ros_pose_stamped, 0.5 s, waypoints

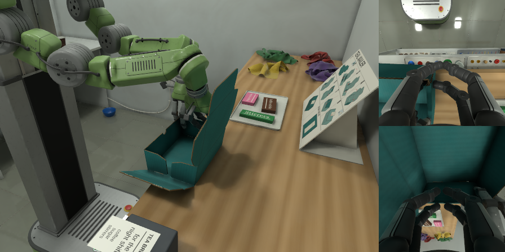R 553 80 885, 7 41 -91, -100 8 -5, 4, tips 19 -10 147, 18 10 147, -18 12 146, -18 -11 147. L 452 131 851, 0 0 -100, 4 100 0, 0, tips 19 8 146, 18 -4 147, -18 -33 150, -18 -12 133. Base. Camera 783 -632 1317, -32 80 -51, 92 39 2
right_pose: {position: {x: 0.5534, y: 0.0802, z: 0.8852}, orientation: {x: -0.668, y: 0.714, z: 0.127, w: 0.170}}
right_gripper: {position: 0.0036}
right_thumb: {thumb_x: 0.0185, thumb_y: -0.0098, thumb_z: 0.1466}
right_index: {index_x: 0.0184, index_y: 0.0098, index_z: 0.1470}
right_middle: {middle_x: -0.0184, middle_y: 0.0118, middle_z: 0.1465}
right_ring: {ring_x: -0.0184, ring_y: -0.0112, ring_z: 0.1466}
left_pose: {position: {x: 0.4521, y: 0.1313, z: 0.8514}, orientation: {x: 0.019, y: 1.000, z: 0.000, w: 0.001}}
left_gripper: {position: 0.0000}
left_thumb: {thumb_x: 0.0185, thumb_y: 0.0083, thumb_z: 0.1464}
left_index: {index_x: 0.0184, index_y: -0.0044, index_z: 0.1465}
left_middle: {middle_x: -0.0184, middle_y: -0.0326, middle_z: 0.1498}
left_ring: {ring_x: -0.0184, ring_y: -0.0120, ring_z: 0.1332}
base: {forward: 0.0000, left: 0.0000, turn_left: 0.000}

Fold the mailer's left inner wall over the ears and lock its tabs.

right_pose: {position: {x: 0.5526, y: 0.0793, z: 0.8629}, orientation: {x: -0.667, y: 0.715, z: 0.125, w: 0.167}}
right_gripper: {position: 0.0004}
right_thumb: {thumb_x: 0.0185, thumb_y: -0.0048, thumb_z: 0.1466}
right_index: {index_x: 0.0184, index_y: 0.0038, index_z: 0.1470}
right_middle: {middle_x: -0.0184, middle_y: 0.0041, middle_z: 0.1474}
right_ring: {ring_x: -0.0184, ring_y: -0.0048, ring_z: 0.1466}
left_pose: {position: {x: 0.4516, y: 0.1315, z: 0.8441}, orientation: {x: 0.020, y: 1.000, z: 0.002, w: 0.001}}
left_thumb: {thumb_x: 0.0185, thumb_y: 0.0055, thumb_z: 0.1450}
left_index: {index_x: 0.0184, index_y: -0.0001, index_z: 0.1446}
left_middle: {middle_x: -0.0184, middle_y: -0.0195, middle_z: 0.1477}
left_ring: {ring_x: -0.0184, ring_y: -0.0195, ring_z: 0.1271}
base: {forward: 0.0000, left: -0.0001, turn_left: 0.000}
